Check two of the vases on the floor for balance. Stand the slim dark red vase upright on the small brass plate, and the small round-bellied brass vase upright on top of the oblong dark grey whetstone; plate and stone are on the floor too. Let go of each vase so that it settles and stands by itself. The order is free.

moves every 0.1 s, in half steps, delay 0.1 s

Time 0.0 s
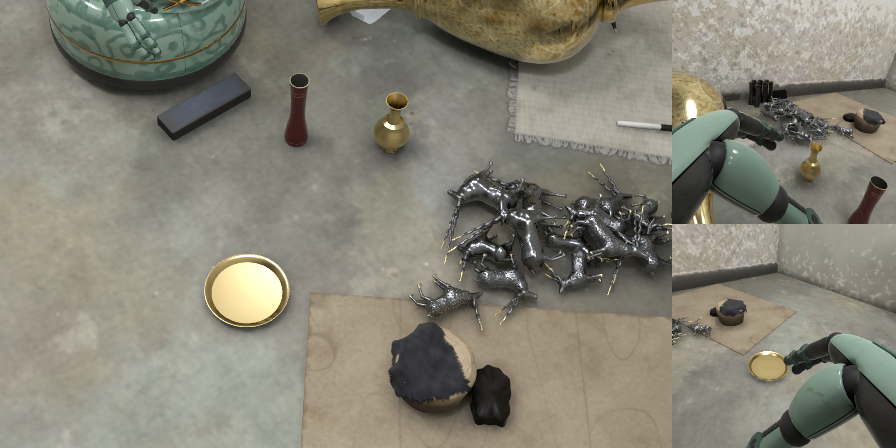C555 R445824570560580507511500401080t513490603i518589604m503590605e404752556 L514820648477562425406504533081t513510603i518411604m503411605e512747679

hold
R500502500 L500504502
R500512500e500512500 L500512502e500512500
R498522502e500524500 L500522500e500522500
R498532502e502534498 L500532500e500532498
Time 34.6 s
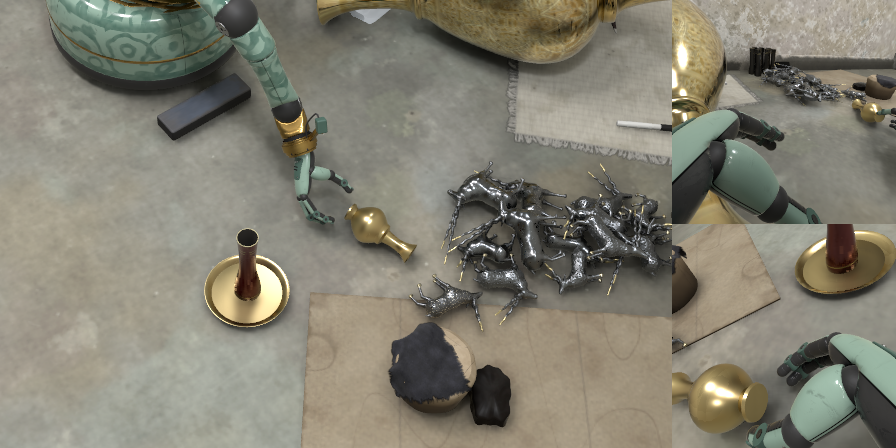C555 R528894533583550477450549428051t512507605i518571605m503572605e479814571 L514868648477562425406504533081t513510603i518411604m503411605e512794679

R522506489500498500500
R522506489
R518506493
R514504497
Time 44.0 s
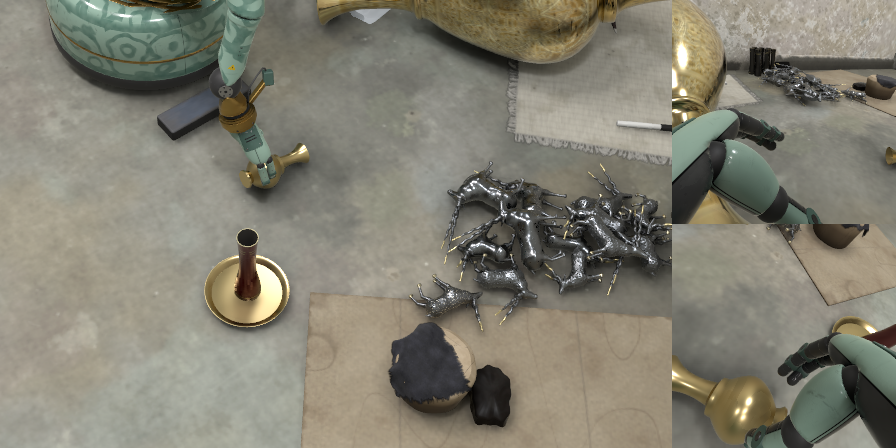C555 R492883550502594535544531415055t513505604i517573605m503573605e484785572 L514868648477562425406504533081t513510603i518411604m503411605e512794679

R535496524481486527500
R535498524481486525500
R535500526481486525500
R535504526483486525500
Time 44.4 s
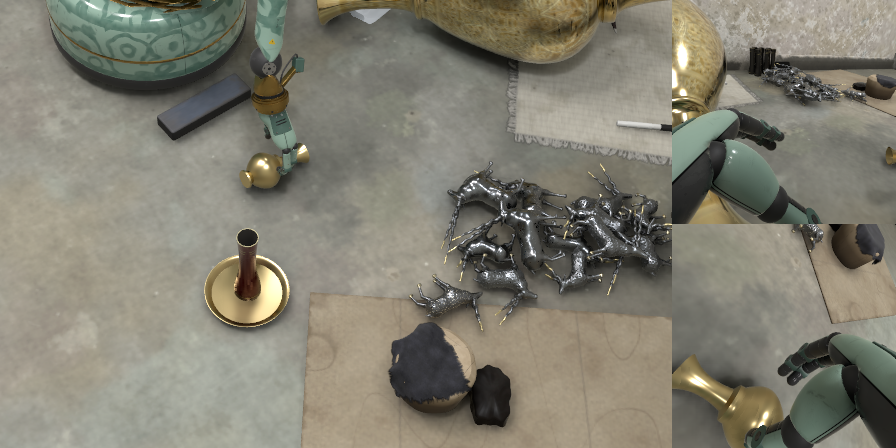C555 R499882554479596520547528416055t513505604i517573605m503573605e491785587 L514868648477562425406504533081t513510603i518411604m503411605e512794679

R535506524483486525500
R533508522483484525500
R531510523483484525500
R529514523483484525500
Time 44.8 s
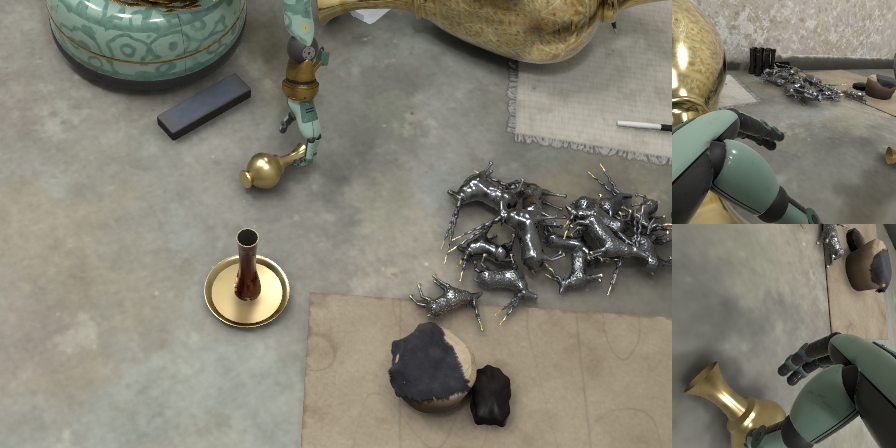C555 R506883559459591504551526418055t513505604i517573605m503573605e493789595 L514868648477562425406504533081t513510603i518411604m503411605e512794679

R527516523483484525500
R525518521485486521500
R521520519489490515500
R515516513492494508500
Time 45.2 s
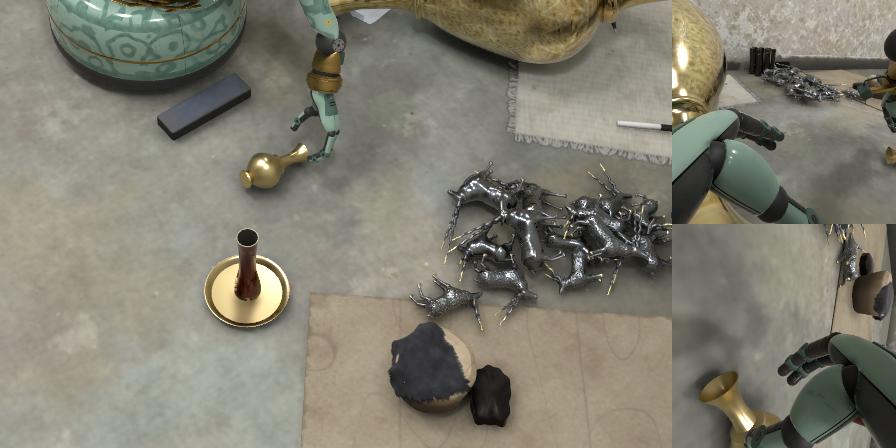C555 R512887563443581487555526421055t513505604i517573605m503573605e493799599 L514868648477562425406504533081t513510603i518411604m503411605e512794679

R506508506498496504500
hold
hold
hold
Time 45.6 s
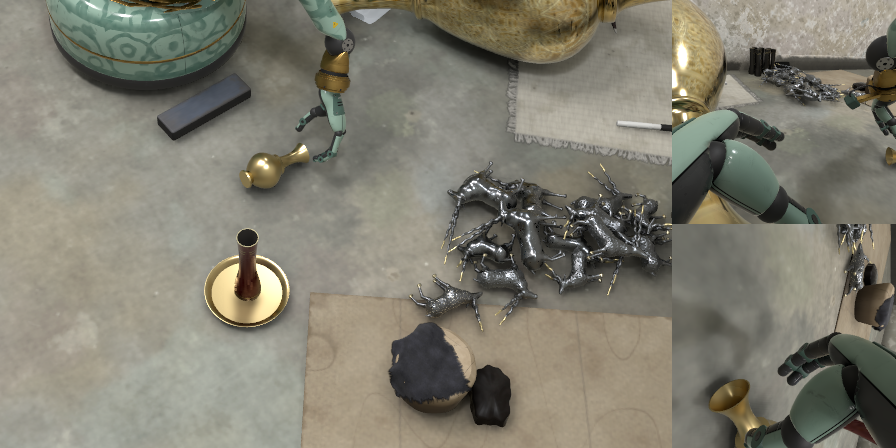C555 R514889565440578483557527422055t513505604i517573605m503573605e493805600 L514868648477562425406504533081t513510603i518411604m503411605e512794679

hold
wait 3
R486514497t500506500i500495500m500495500
R474530493
R470536493500502498500i500495500m500495500
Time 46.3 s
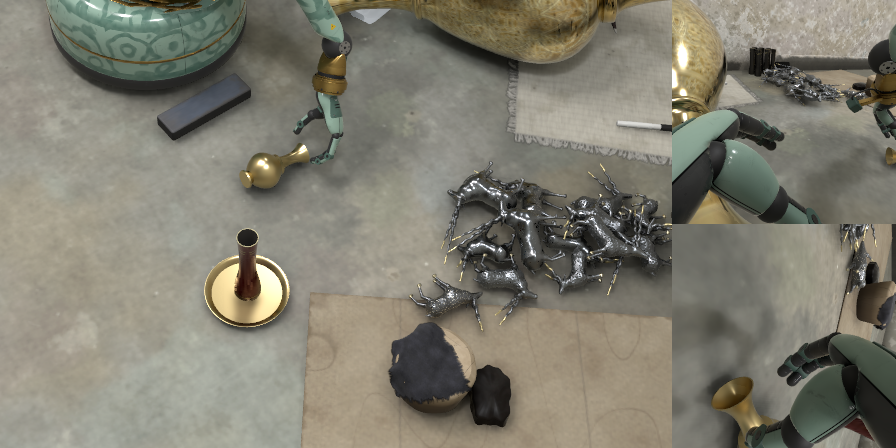C555 R512891564440578483557527422050t513508604i517570605m503571606e493805600 L514868648477562425406504533081t513510603i518411604m503411605e512794679

R472534495t500505500i500495500m500495500
R478526495t500504500i500495500m500495500
R486518497t500504500i500495500m500494500
R492508498t500504500i500495500m500494500
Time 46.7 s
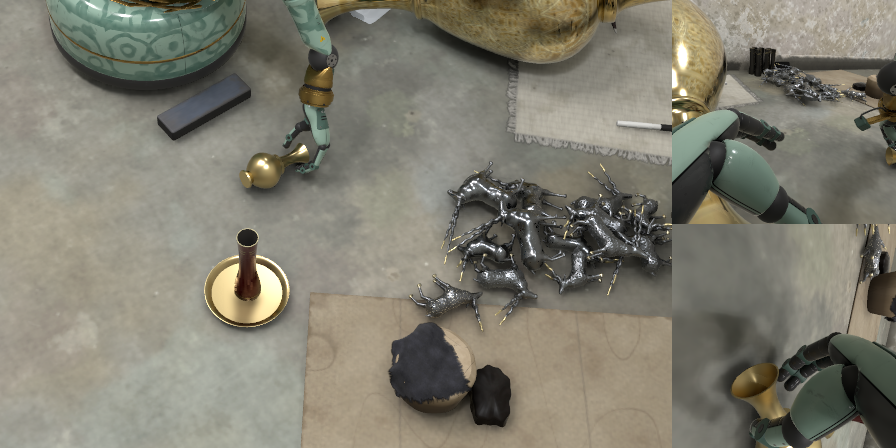C555 R507898563440579484556526421038t513513604i517564605m503565606e491810600 L514868648477562425406504533081t513510603i518411604m503411605e512794679

Rt500504500i500495500m500494500
Rt500504500i500495500m500494500
Rt500504500i500495500m500494500
Rt500504500i500495500m500494500
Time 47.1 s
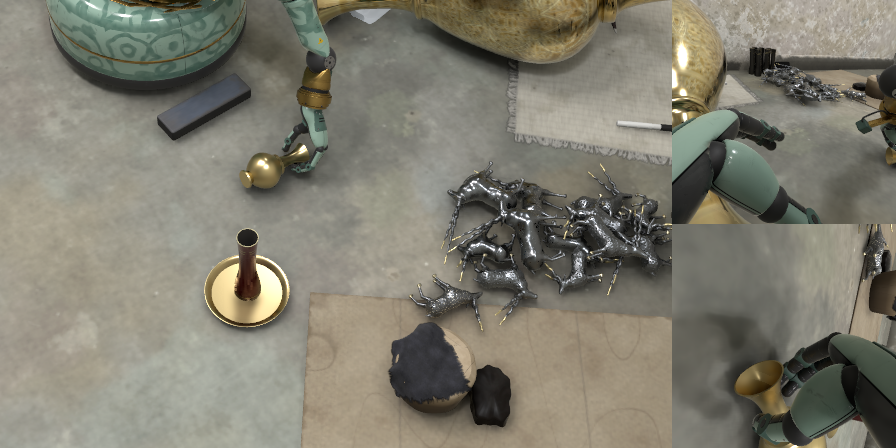C555 R506898563441579484556526421027t513518604i517558605m503557606e491810600 L514868648477562425406504533081t513510603i518411604m503411605e512794679

Rt500504500i500495500m500494500
R498500500t500504500i501495500m500494500
Rt499502500i501495500m500499499
Rt500503499i500498499m500498499
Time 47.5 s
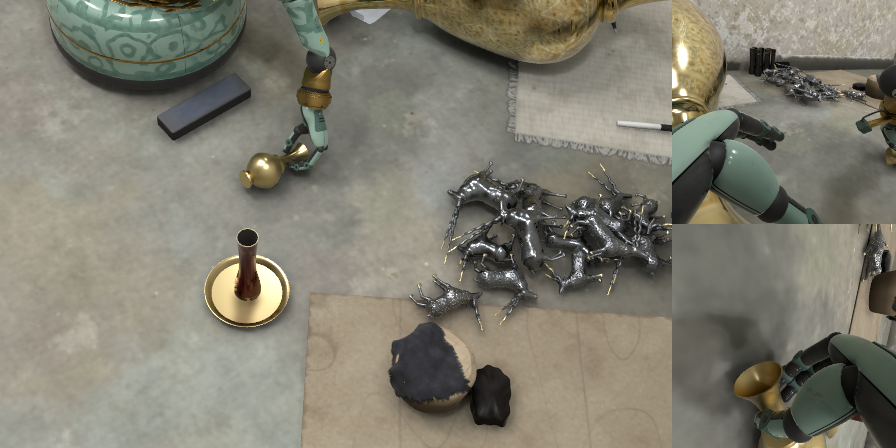C555 R506898563441579484556526421019t513520605i518553606m503552606e491810600 L514868648477562425406504533081t513510603i518411604m503411605e512794679

Rt500510498i499495498m501496498
Rt501516496i499492497m501494498
Rt501517495i500491497
Rt502518495i500490497m500493498
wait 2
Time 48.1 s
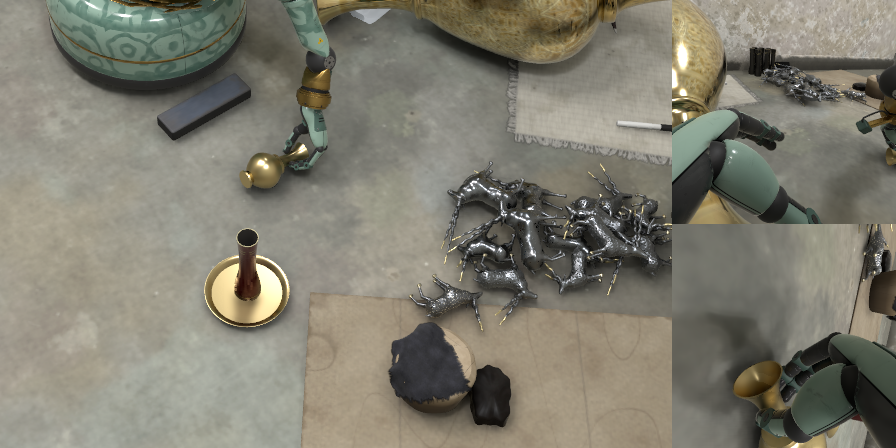C555 R506898563440579484556526421017t513522604i518552605m504551605e491810600 L514868648477562425406504533081t513510603i518411604m503411605e512794679

hold
R500494500504500496500
R502486500510500490500
R500476498515500481500
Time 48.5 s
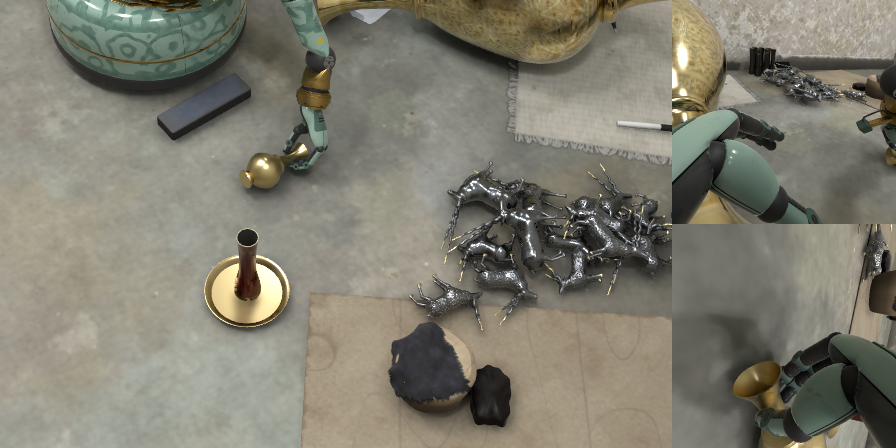C555 R506898563441580485556526422017t513522604i518552605m503551606e492809600 L514868648477562425406504533081t513510603i518411604m503411605e512794679

R498470496519500477500
R496466496521502473500
R492464494521502473500
R490462494523500473500
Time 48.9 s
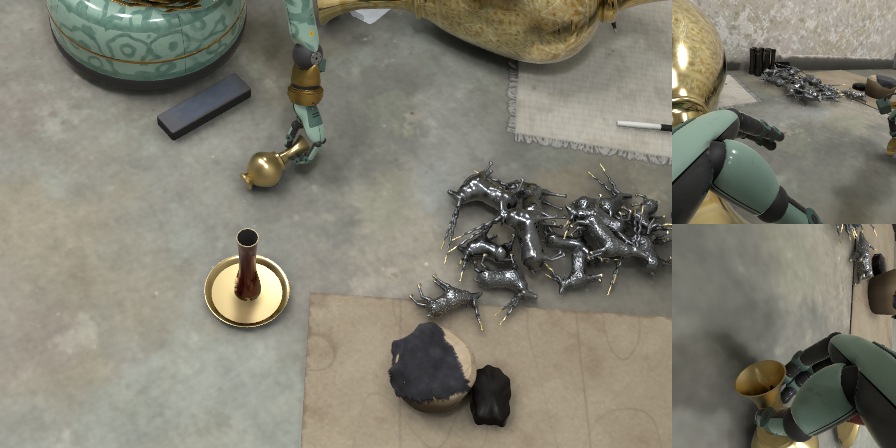C555 R507892563456590496561527425016t514522604i518552605m503550606e494798600 L514868648477562425406504533081t513510603i518411604m503411605e512794679

R490464492523500471500
R488466491523502471500e497474482
R485468489523502473500e497484478
R483468487521500473500e494484464
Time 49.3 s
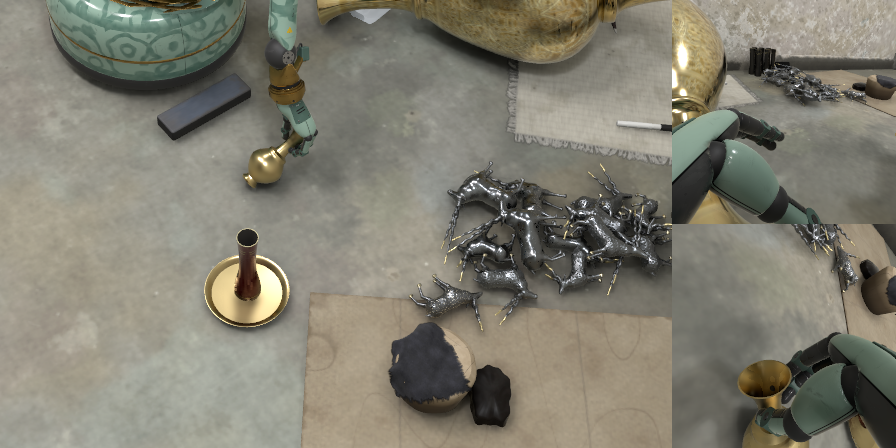C555 R505885562477597512566525429016t513522604i518552605m503550606e494790598 L514868648477562425406504533081t513510603i518411604m503411605e512794679

R481470487521500471500
R479472485523500471500
R479472483523500473500
R479474483521500473500
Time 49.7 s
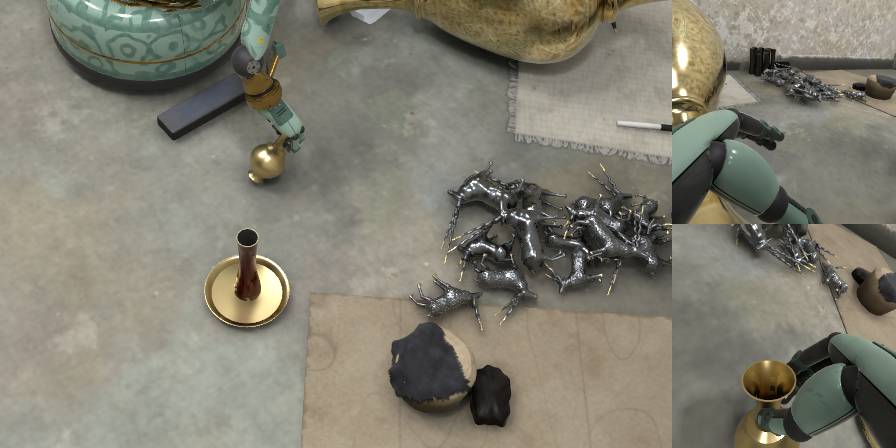C555 R502878559498596529571521433016t513522604i518552605m503549606e491786587 L514868648477562425406504533081t513510603i518411604m503411605e512794679

R477478483521502471500t503516495i499489496m500496498
R475480481523502471500
R473480481523500471500
R471482481521500473500
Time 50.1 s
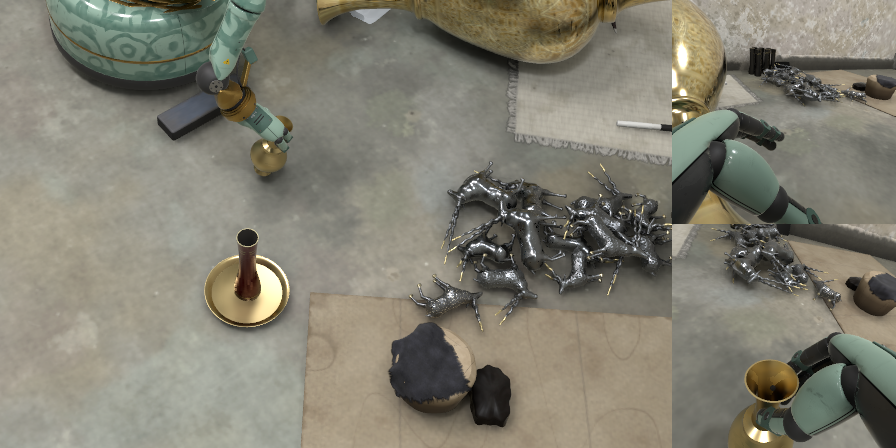C555 R498873556519588544575516435015t513523604i518552605m503549605e484786572 L514868648477562425406504533081t513510603i518411604m503411605e512794679

R471486479521500473500
R473488477521500471500
R471490479521500471500
R471492481521502473500
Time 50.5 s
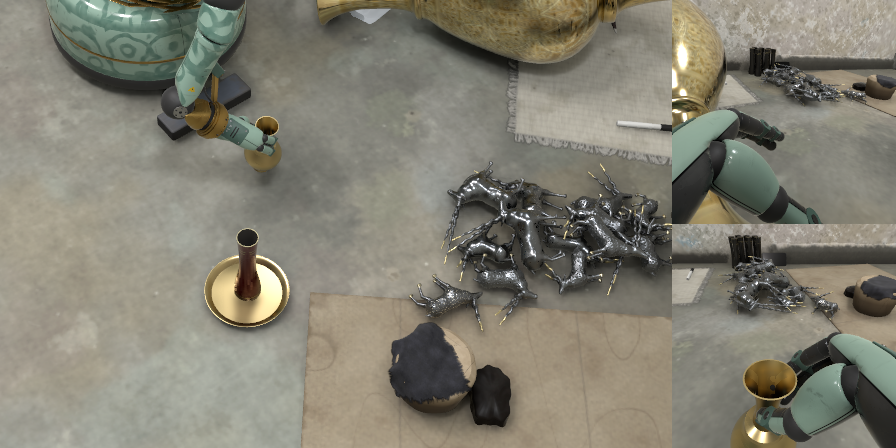C555 R492869551537573557578509438015t514523604i518553606m503549605e474791559 L514868648477562425406504533081t513510603i518411604m503411605e512794679

R473494481521502473500
R477496483517500477500
R479498485513500481500
R483500489511502485500
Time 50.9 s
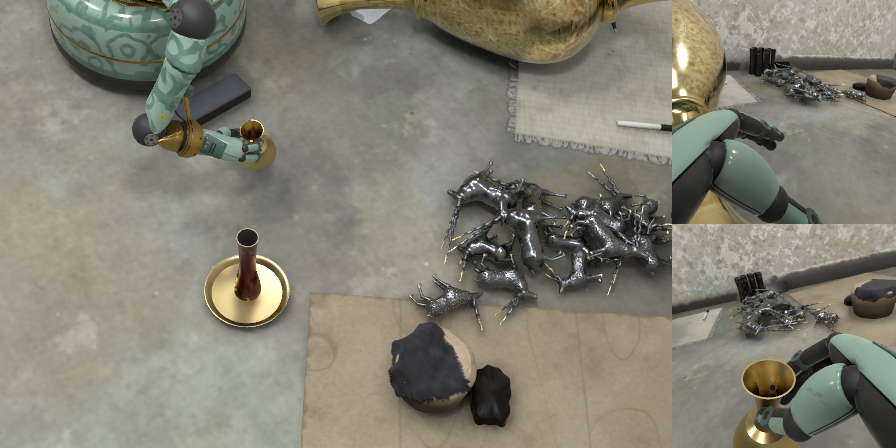C555 R487868548550555567579503438015t514523604i518553606m503549605e463799552 L514868648477562425406504533081t513510603i518411604m503411605e512794679

R488500493507502488500
R494498496504500494500
hold
R500498500500500500500
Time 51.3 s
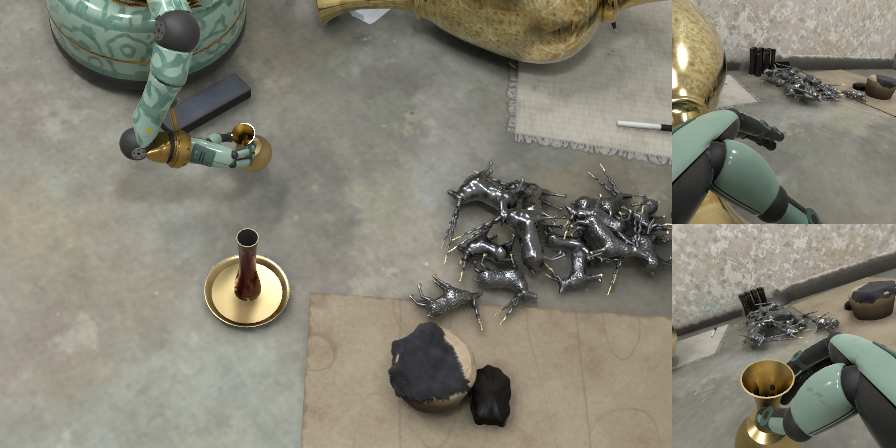C555 R484867546555546570578500438015t514523604i518553606m503549605e457804550 L514868648477562425406504533081t513510603i518411604m503411605e512794679

hold
R498498502
R495492514498494500500i498488495m501497499
R489486527494488500500
R484482541490482500500
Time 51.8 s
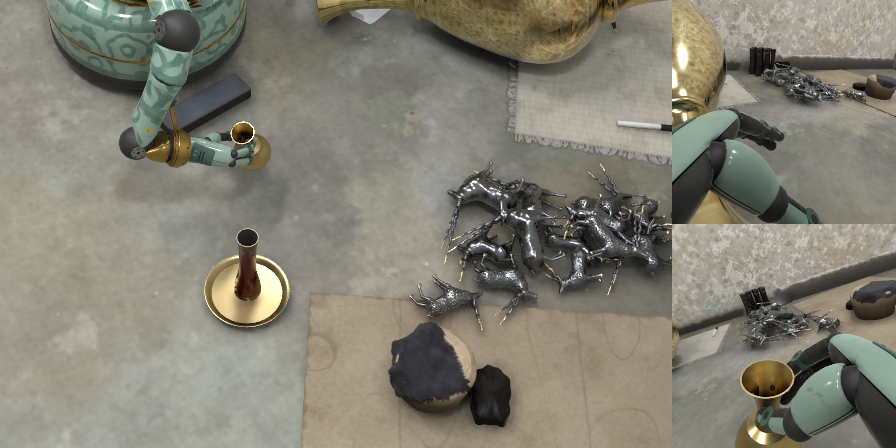C555 R483867547554546570579500439015t514523604i518553605m503549605e458803550 L514868648477562425406504533081t513510603i518411604m503411605e512794679

R478482553488478503500
R473482565486474503500e520472507
R472484575484470503500e522474509
R470488578484468503500e527480513
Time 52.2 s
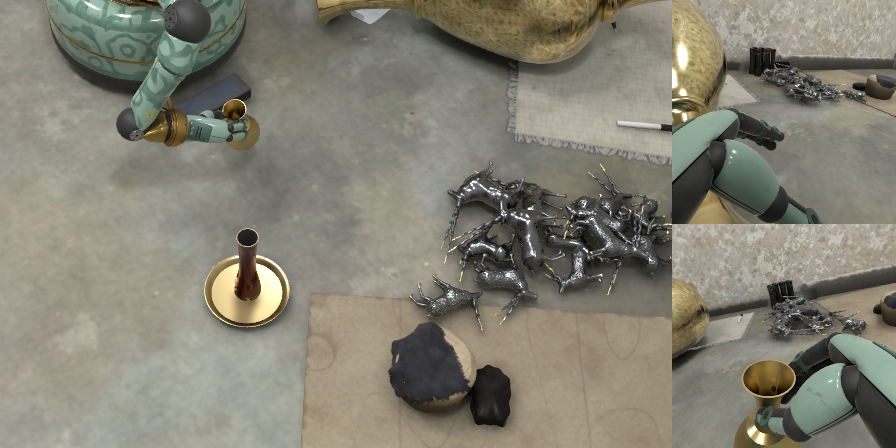C555 R479864558542554573588496452016t514522604i517553605m504549605e462798552 L514868648477562425406504533081t513510603i518411604m503411605e512794679

R468492578484468503500e529494517
R468498578486468503500e527498517
R468502576486468505500e527502519
R469506568488472505500e525510519
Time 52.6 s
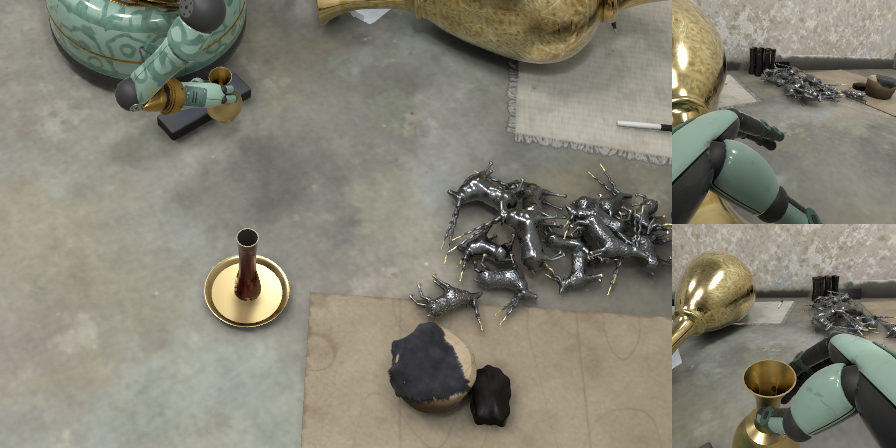C555 R471862575523564573596494474016t514523604i516553605m504549605e468795555 L514868648477562425406504533081t513510603i518411604m503411605e512794679

R473508559488476503500e519510515
R478508551490480502500e515510513
R482508541492484502500t500516495i501488496
R485508531494486500500
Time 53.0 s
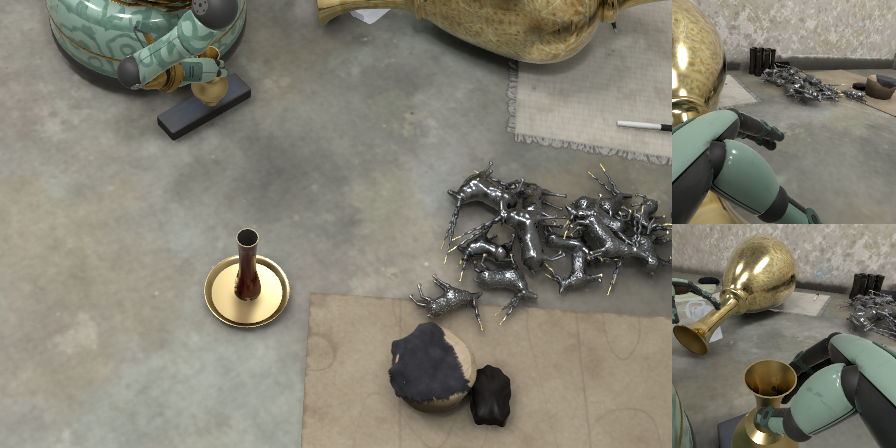C555 R465864589509571570600495492016t514523604i516553605m504550605e472797558 L514868648477562425406504533081t513510603i518411604m503411605e512794679

R489506523496490500500
R493504512
R498500504
hold
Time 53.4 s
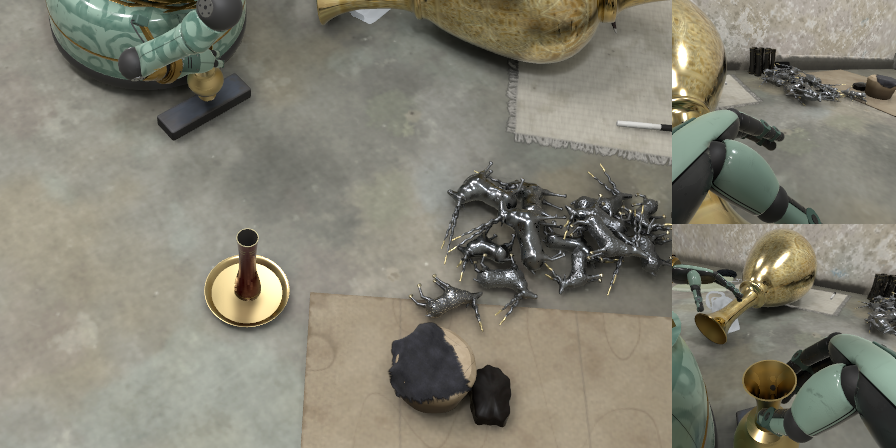C555 R463866594504574568600495499016t512523604i519552605m504550606e474799559 L514868648477562425406504533081t513510603i518411604m503411605e512794679

hold
Rt503516495
R498504502498498502500
R498508502494500504500
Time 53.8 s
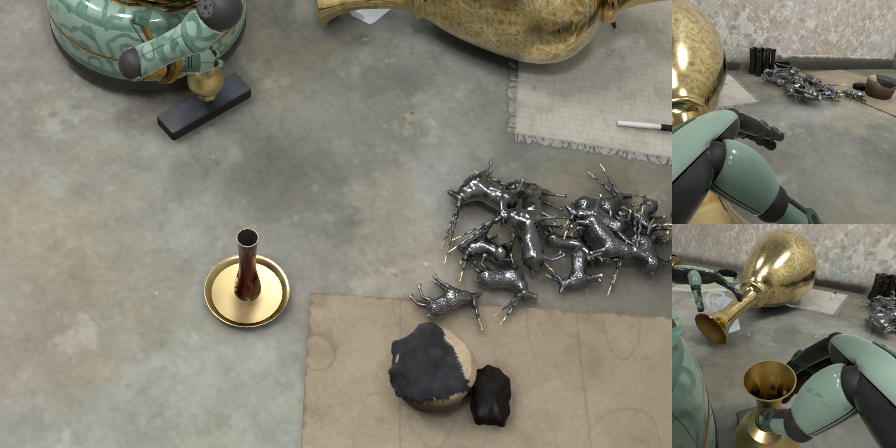C555 R463866594504573568600495499016t512523604i519552605m504550606e474798559 L514868648477562425406504533081t513510603i518411604m503411605e512794679

R500510502492500506500
R500510502492500506500
R500510502494500504500
R500510502
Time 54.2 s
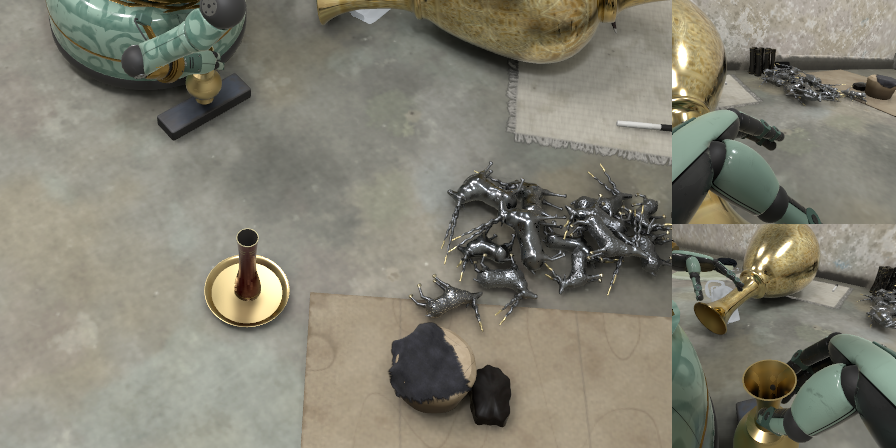C555 R463868594500577564600500500016t513523604i519553605m504550606e475798561 L514868648477562425406504533081t513510603i518411604m503411605e512794679

R500510502t504516495
R500508500
hold
hold
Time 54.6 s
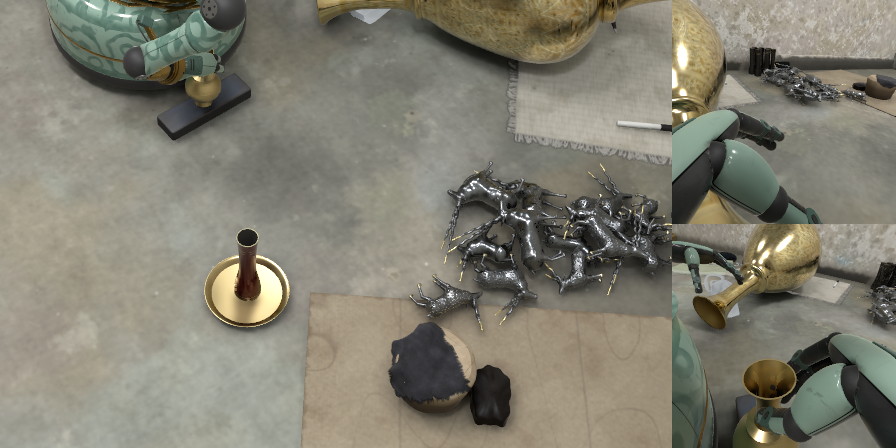C555 R463870594500577563600500500015t514523604i519553605m504550605e475800561 L514868648477562425406504533081t513510603i518411604m503411605e512794679

R498500500t501513497i498490497m500497499
Rt500505499i499496499m500499500
R500498502t500499500i500501500m500501500
Rt500498500i501502500m500502500
Rt500497500i501503500m500504500
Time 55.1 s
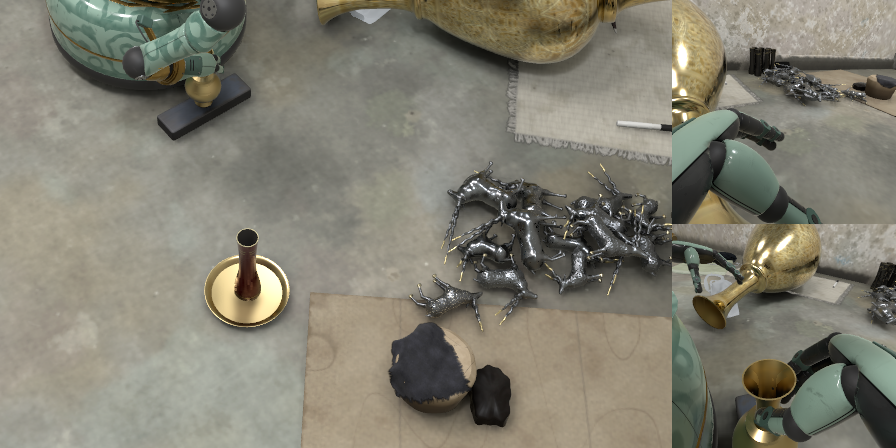C555 R462870594500577563600500500017t514521604i518553605m504550606e475800561 L514868648477562425406504533081t513510603i518411604m503411605e512794679

Rt500496500i501504500m500505500
Rt500490500i500511500m500514500
Rt499483500i499518500m500521500
Rt499480500i499521500m500519501
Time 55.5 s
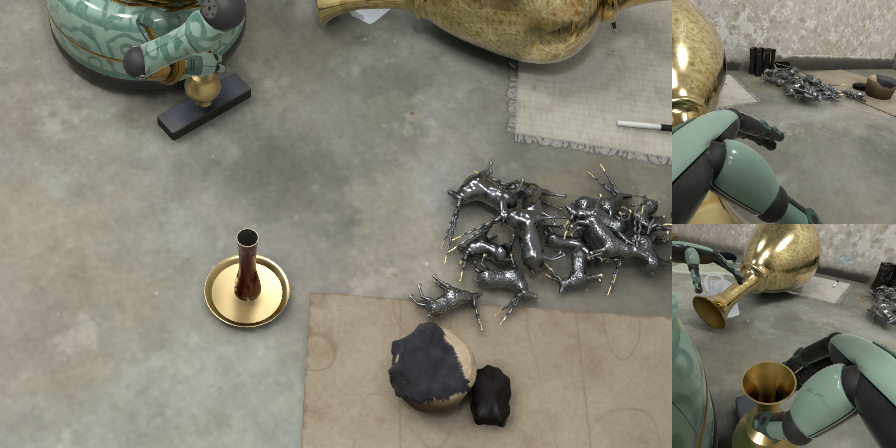C555 R463870594500577563600500500029t514516605i519559606m504557606e475800561 L514868648477562425406504533081t513510603i518411604m503411605e512794679

Rt499487500m500516500
Rm500509499
R500498496
R499488480
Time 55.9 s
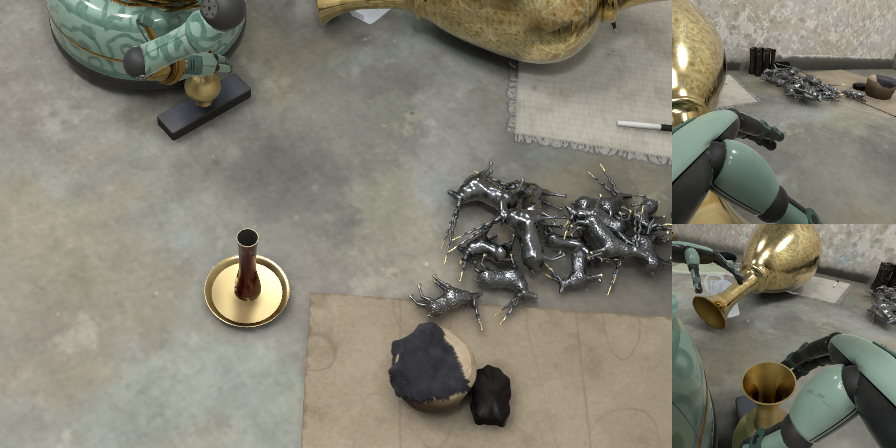C555 R463870594500577563600500500068t513498605i518580606m504579606e475800561 L514868648477562425406504533081t513510603i518411604m503411605e512794679

R498476462
R501464442
R501456426
R501454426
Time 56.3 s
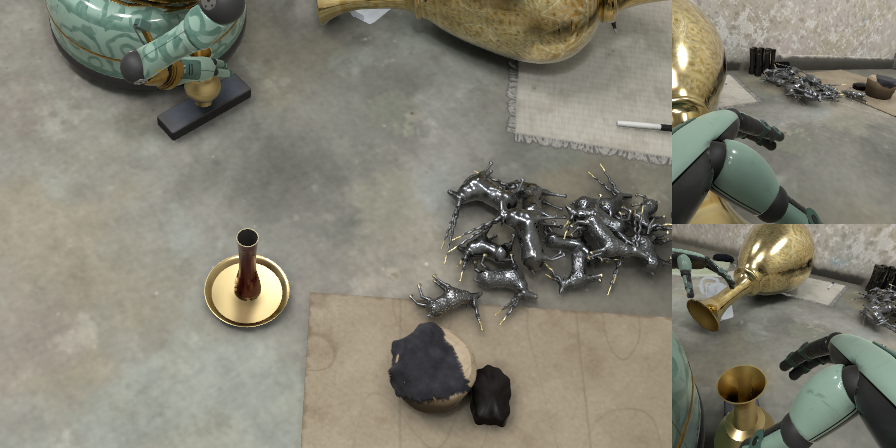C555 R463865586500577563600500500069t513498605i518580606m504580605e475794560 L514868648477562425406504533081t513510603i518411604m503411605e512794679

R501456432
R499464444
R500474456e481474489
R499486476e481480489
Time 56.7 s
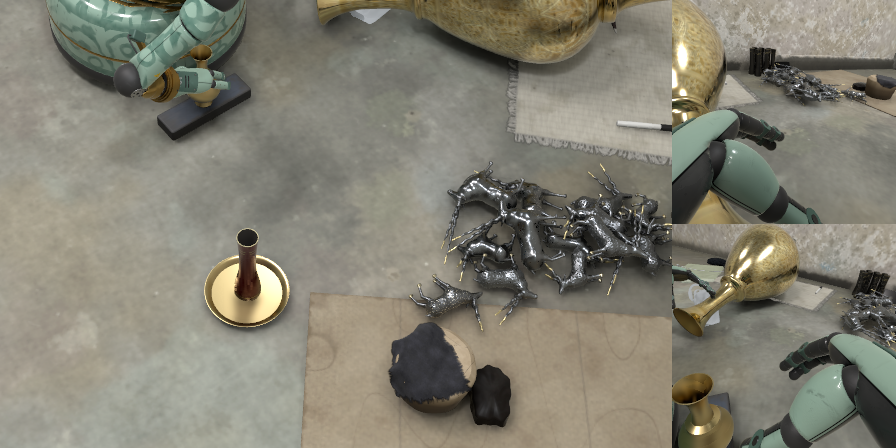C555 R463856571500577564600500500069t513498605i518580606m504580605e473788559 L514868648477562425406504533081t513510603i518411604m503411605e512794679

R500494494
R500498500
hold
hold
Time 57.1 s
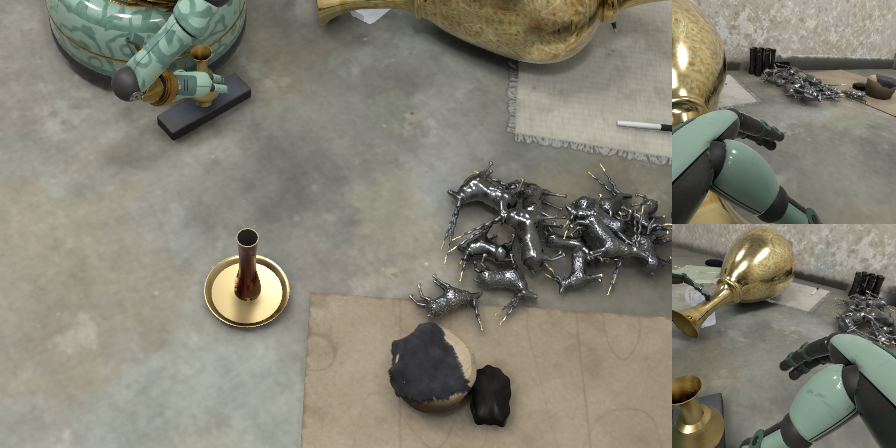C555 R463854568500577563600500500069t513498605i518580606m504580605e471785558 L514868648477562425406504533081t513510603i518411604m503411605e512794679

hold
hold
hold
hold
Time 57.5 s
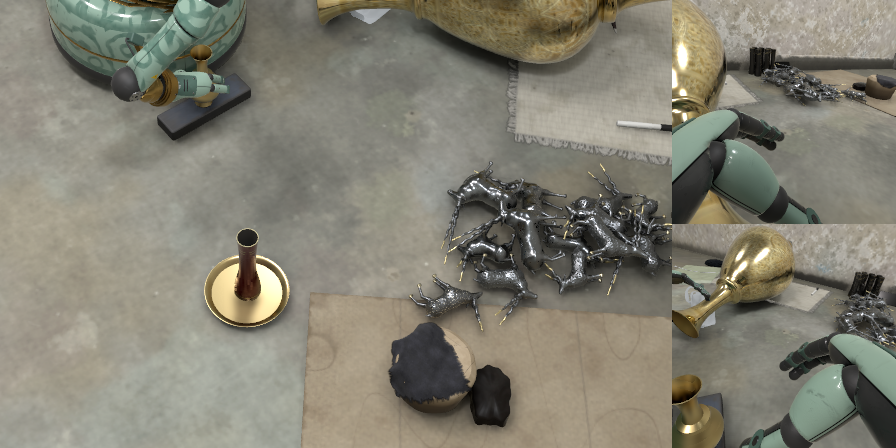C555 R463854568500577563600500500069t513498605i518580606m504580605e471785558 L514868648477562425406504533081t513510603i518411604m503411605e512794679

hold
hold
hold
hold
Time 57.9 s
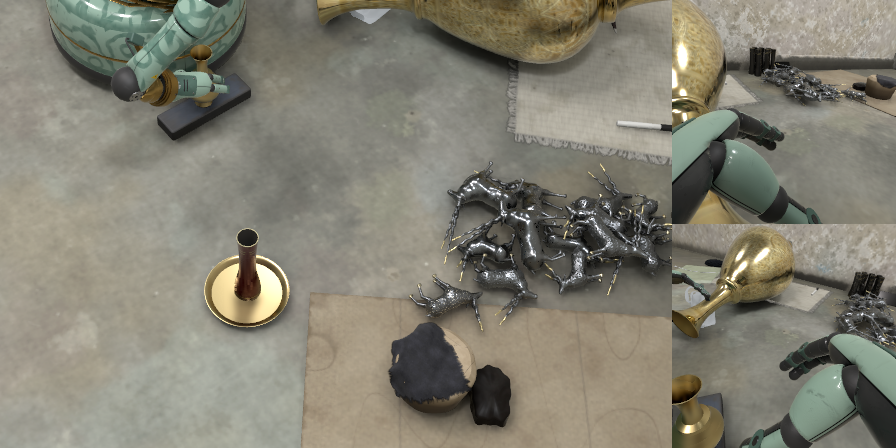C555 R463854568500577563600500500069t513498605i518580606m504580605e471785558 L514868648477562425406504533081t513510603i518411604m503411605e512794679

done
